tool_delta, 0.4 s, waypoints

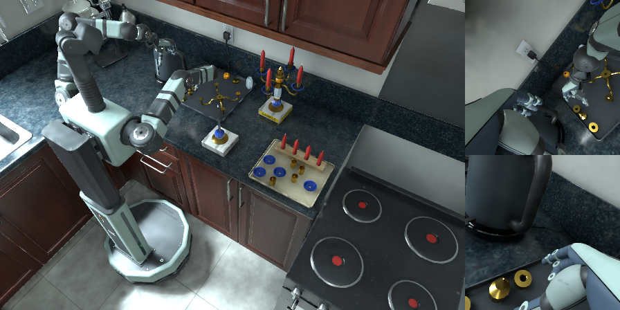R -212 1151 1409, -41 91 2, 6 0 100, 50, tips 13 -3 105, 13 82 106, 5 37 63, -9 34 55. L -318 903 1290, 0 100 0, -54 0 -84, 81, tips 13 10 103, 18 -89 104, 3 -89 105, -11 -90 102. Base. Camera 1212, -1 78 62, 100 1 0

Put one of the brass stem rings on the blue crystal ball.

R499511512500500500478t500515500i500485500m500500500r500500499 L500500500 B500500500
